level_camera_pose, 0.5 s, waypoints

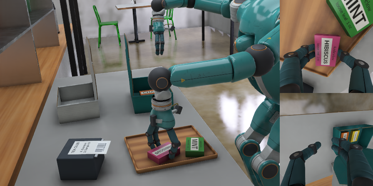R 65 377 1570, -6 96 -28, 12 -27 -95, 27, tips 0 -23 146, 12 21 147, -12 21 147. L 35 524 863, -1 100 -1, 62 0 -79, 52, tips 0 35 145, 12 -34 146, -12 -35 146. Base. Camera 550, -3 35 94, 100 8 0
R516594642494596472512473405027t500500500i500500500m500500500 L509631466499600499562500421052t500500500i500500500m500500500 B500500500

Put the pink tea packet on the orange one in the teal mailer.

Rm500499499 L512608469499600499562500421038t500491498i500507499m500507499
